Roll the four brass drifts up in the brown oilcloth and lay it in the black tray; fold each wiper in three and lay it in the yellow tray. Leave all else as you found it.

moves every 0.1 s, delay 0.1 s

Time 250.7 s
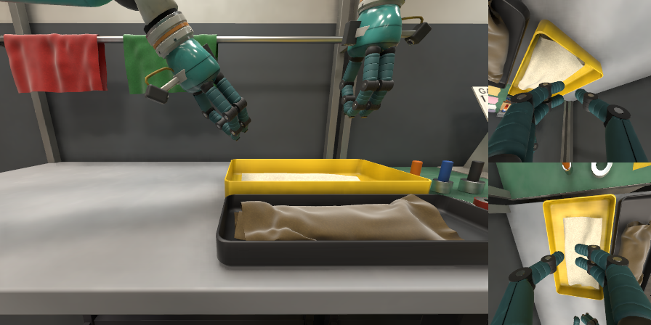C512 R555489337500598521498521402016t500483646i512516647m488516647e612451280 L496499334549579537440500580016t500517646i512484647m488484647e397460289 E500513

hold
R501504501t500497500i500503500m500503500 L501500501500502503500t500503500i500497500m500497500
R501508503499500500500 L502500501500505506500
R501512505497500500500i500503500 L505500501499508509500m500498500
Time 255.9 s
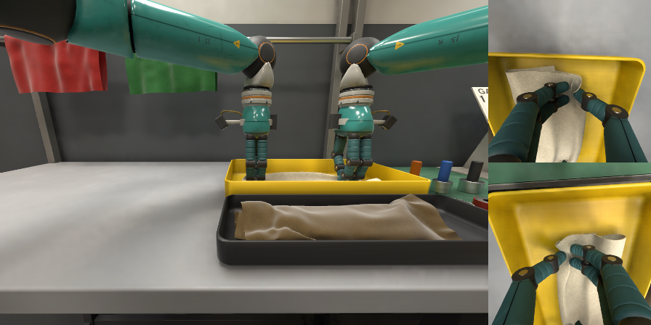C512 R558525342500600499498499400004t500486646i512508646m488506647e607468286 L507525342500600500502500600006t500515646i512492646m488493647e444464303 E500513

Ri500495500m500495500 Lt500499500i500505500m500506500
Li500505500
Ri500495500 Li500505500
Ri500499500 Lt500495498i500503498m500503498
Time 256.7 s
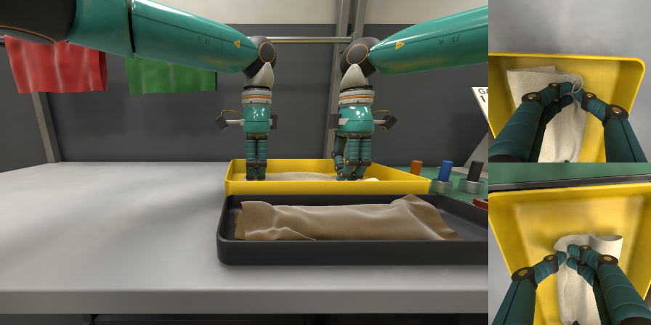C512 R559525342500600499498499400000t500487645i512504646m488501647e607468286 L507525342500600500502500600000t500515646i512496646m488498647e444464303 E500513

Rt500508497
R501502501t500510496i500494498m500492497 L500502501t500489496i500507497m500508497
R501498500t500516493i500489495m500488494 L500498501t500483493i500512495m500513494
R501493500t500519490i500487493m500485492 L500493500t500479490i500514493m500515492
R500487500501500500500 L500487500i500514493m500515492
R500482499i500488494 L500482500m500515492
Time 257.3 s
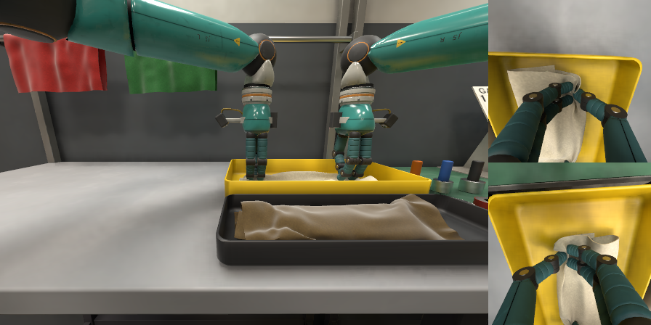C512 R559523342500600499498499400000t500487645i512502645m488501647e607467286 L507524342500600500502500600000t500513646i512498646m488499647e444463303 E500513

R500481498502500500500t500519491 L499481499
R500481499 L500481499501500500500
R500481499501500500500 L500481499502500500500
R500481498502500500500 L500481499
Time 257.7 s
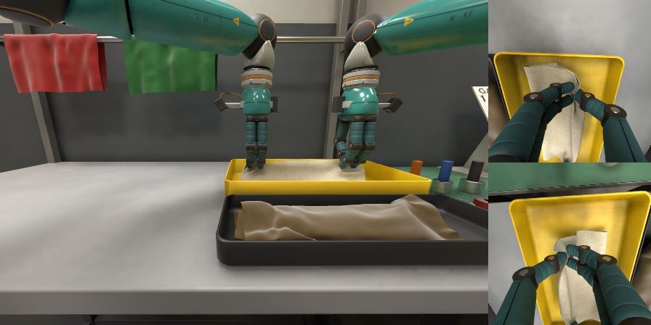C512 R559516342500600501498501400000t500488645i512502645m488501646e608464285 L507516342500600501502499600000t500512645i512499646m488499647e444459303 E500513

R500481497 L500481499502500500500
R500482497502500500500e502488497 L500481498
R500481498 L500481498502500500500
R500481498502500500500 L500481497
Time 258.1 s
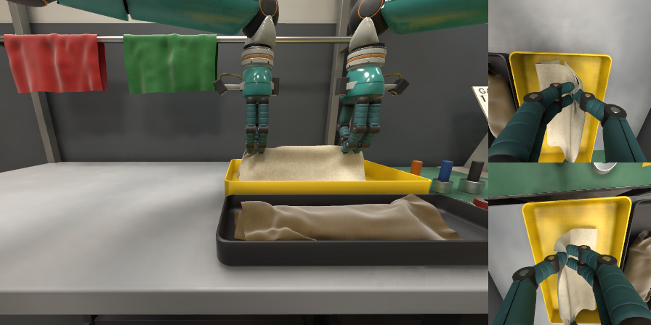C512 R559506341500600505498505400000t500488645i512502645m488501646e609458284 L507506341500600504502496600000t500512645i512499646m488499647e443452302 E500513

R500484497 L499484497501500500500
R500486497501500500500 L500485498502500500500
R500490498501500500500 L500489499
R500493499 L500493499
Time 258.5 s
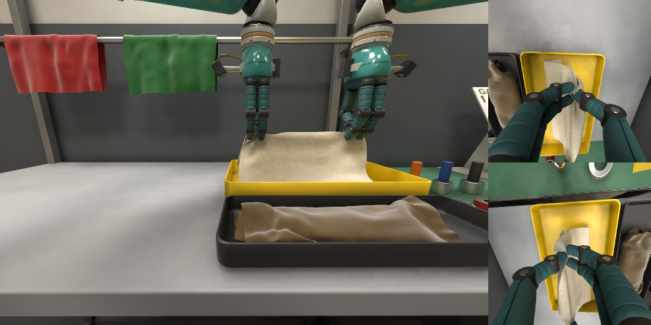C513 R556503339500600506499506400000t500488645i512502645m488501646e608459283 L505503339500600506501494600000t500512645i512499646m488499647e440453300 E500513

R500496500
L500499500
hold
hold
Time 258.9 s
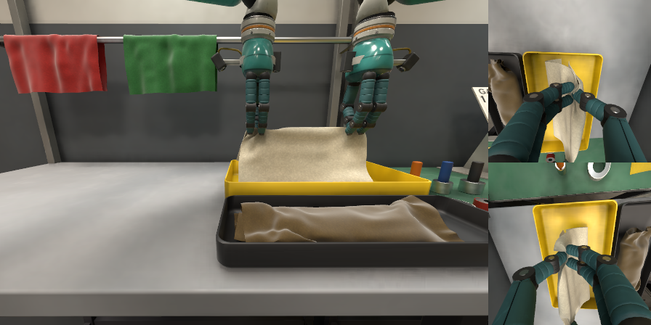C513 R556501339499600507499507400000t500488645i512502645m488501646e608458283 L505501339500600507501493600000t500512645i512499646m488499647e440452299 E500513

hold
hold
R500496499501500500500 L500496499501500500500
R500492498502500500500 L500492498502500500500
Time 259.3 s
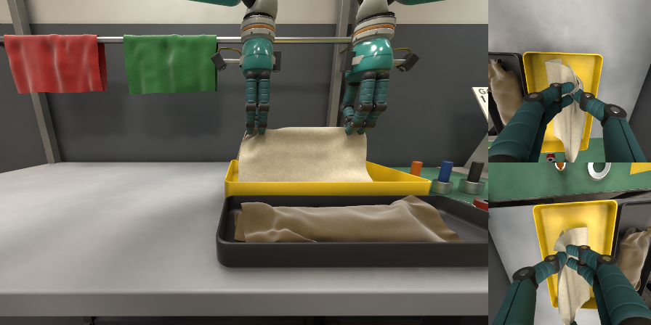C513 R556501339499600507499507400000t500488645i512502645m488501646e608458283 L505501339500600507501493600000t500512645i512499646m488499647e440451299 E500513

R500487497503500500500 L500487497503500500500
R500486495503500500500 L500486495503500500500
R500485494504500500500 L500485494504500500500
R500485493504500500500 L499485493504499500500
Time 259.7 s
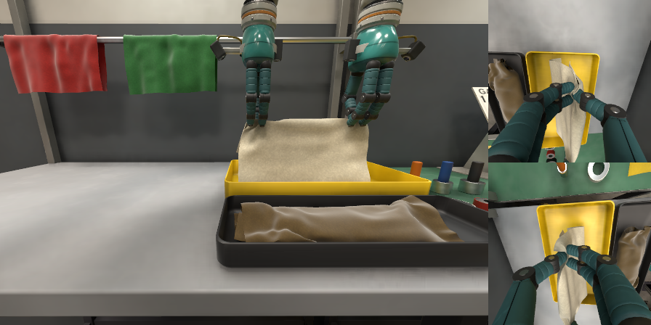C513 R556496337499599511499511401000t500488645i512502645m488501646e609456281 L505496338500599510501490599000t500512645i512499646m488499647e439449299 E500513

R500484492504500500500 L500484492504500500500
R500485491503500500500 L500485492503500500500
R501486490503500500500 L500486491503500500500
R500487490503500500500 L500487489503500500500
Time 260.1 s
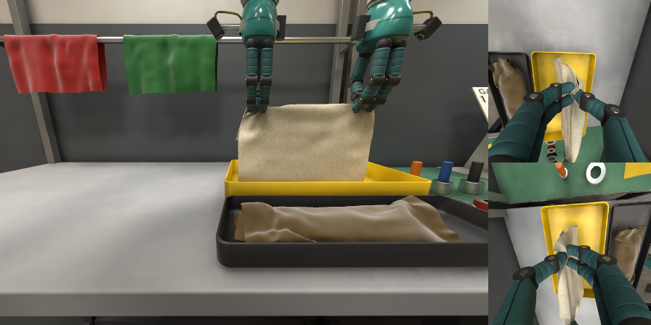C513 R556490334499599517499517401000t500488645i512502645m488501647e612454279 L505490335500599516501484599000t500512645i512499646m488499647e437445298 E500513

R500488489503500500500 L500488488503500500500
R500489488503500500500 L499489488503500500500
R500491488503500500500 L499490488503500500500
R500492489502500500500 L500492489502500500500
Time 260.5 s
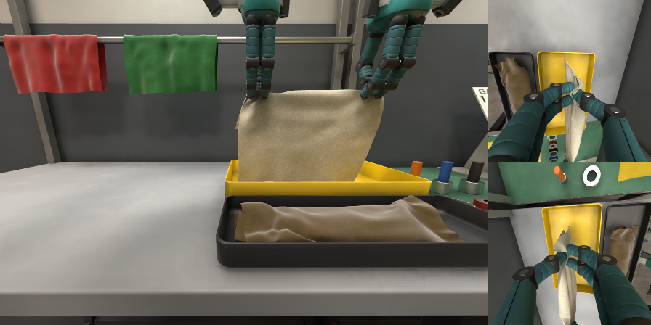C513 R556484329500598522499522402000t500488645i512502645m488501647e615451275 L505484329500598522501478598000t500512645i512499645m488499647e434440296 E500513

R500495491501500500500 L500495492501500500500e499492497
R500497494 L500496495501500500500
L500498497
R500499500
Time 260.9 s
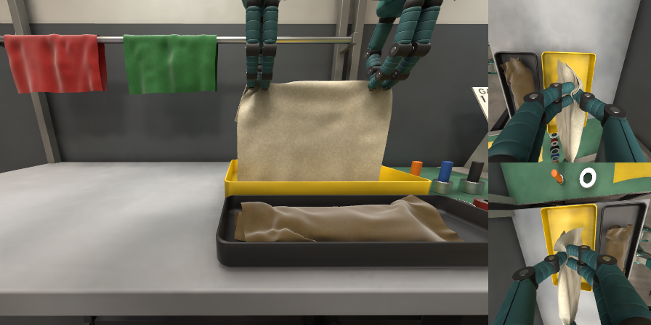C512 R558479326500597524498524403000t500488645i512502645m488501647e617447273 L507479327500597524502476597000t500512645i512499645m488499647e436435297 E500513

hold
R500500500501500500500
hold
hold
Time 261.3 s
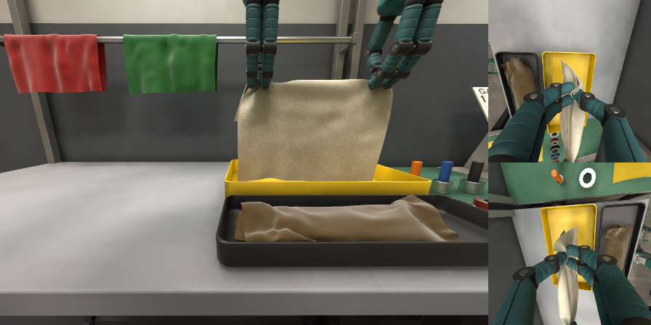C512 R558479326500597524498524403000t500488645i512502645m488501647e617447273 L507479327500597524502476597000t500512645i512499645m488499647e436435297 E500513

hold
hold
hold
R502499504 L501498504
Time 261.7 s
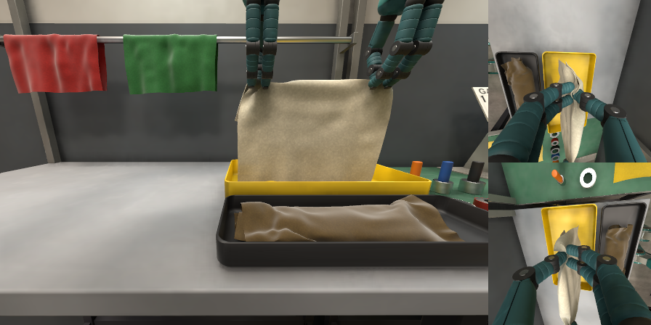C512 R558479326500597524498524403000t500488645i512502645m488501647e617447273 L507479327500597524502476597000t500512645i512499645m488499647e436435297 E500513

R503497508 L503497509
R505496513 L505496514
R506496517 L505496516
R505496519 L504496518
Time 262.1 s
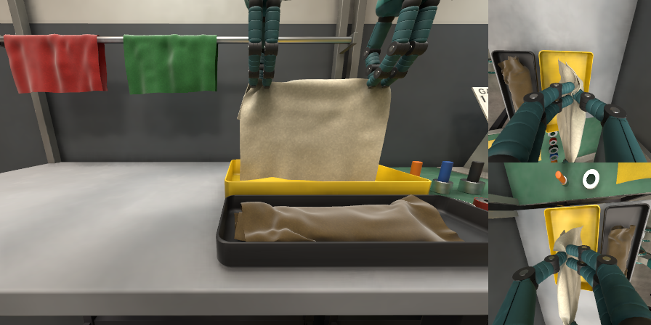C512 R560477330500597524498524403000t500488645i512502645m488501647e616447275 L509477331500597524502476597000t500512645i512499645m488499647e439435297 E500513

R503497519 L503497519
R502499519 L502499519
R501500519 L501500519
R500500520 L500500520
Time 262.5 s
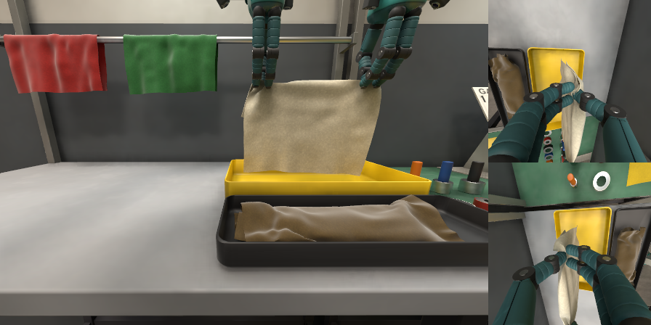C512 R561476337500597524498524403000t500488645i512502645m488501647e614447277 L510477338500597524502476597000t500512645i512499645m488499647e442436297 E500513

R500500519 L500501519
R500501517 L499501517
R500502515 L500501515
R500501511 L500501511
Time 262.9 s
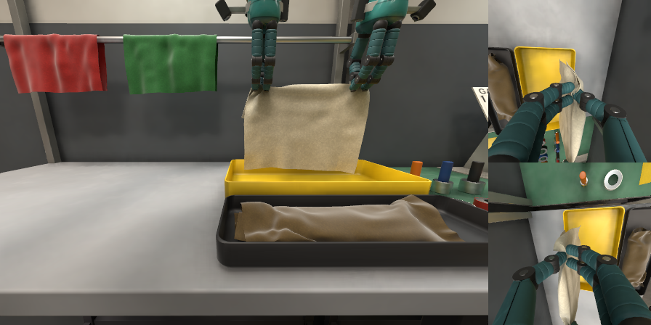C512 R561477345500597524498524403000t500488645i512502645m488501647e609448281 L510477346500597524502476597000t500512645i512499645m488499647e446437298 E500513

R500501508 L500501508
L500501504
hold
hold
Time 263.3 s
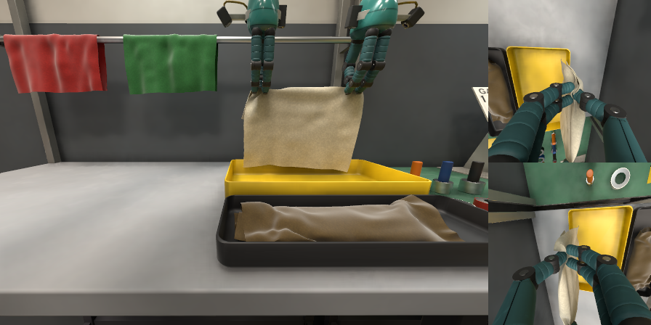C512 R561477349500597524498524403000t500488645i512502645m488501647e607448283 L510477350500597524502476597000t500512645i512499645m488499647e448438298 E500513

hold
hold
hold
hold
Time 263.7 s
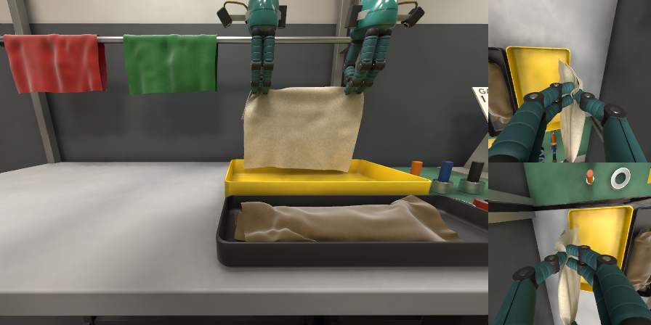C512 R561477349500597524498524403000t500488645i512502645m488501647e608448283 L510477350500597524502476597000t500512645i512499645m488499647e448438298 E500513

hold
hold
hold
hold
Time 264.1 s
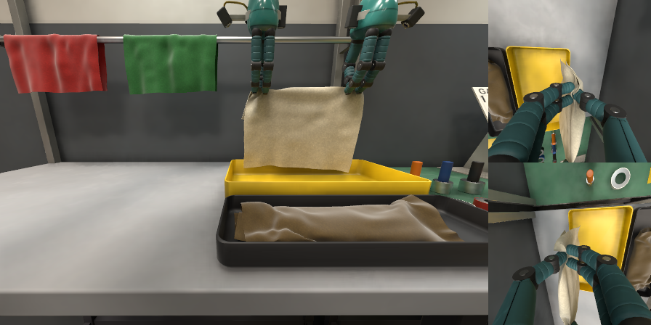C512 R561477349500597524498524403000t500488645i512502645m488501647e608448283 L510477350500597524502476597000t500512645i512499645m488499647e448438298 E500513

hold
hold
hold
hold
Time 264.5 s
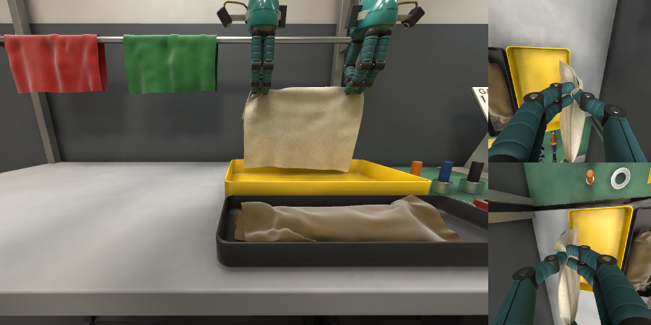C512 R561477349500597524498524403000t500488645i512502645m488501647e608448283 L510477350500597524502476597000t500512645i512499645m488499647e448438298 E500513

hold
hold
hold
R500503497499500500500 L500503497499500500500
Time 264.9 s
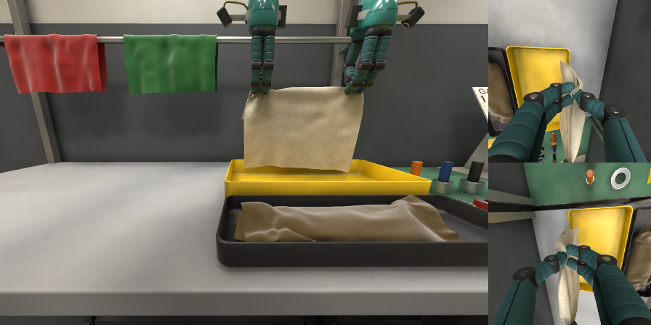C512 R561477349500597524498524403000t500488645i512502645m488501647e608448283 L510477350500597524502476597000t500512645i512499645m488499647e448438298 E500513

R500506493498500500500e503497497 L500506493498500500500
R500510489497500500500e505499496 L499510489497500500500
R500512487496500500500 L499512487496500500500
R500515486495500500500 L500514486495500500500
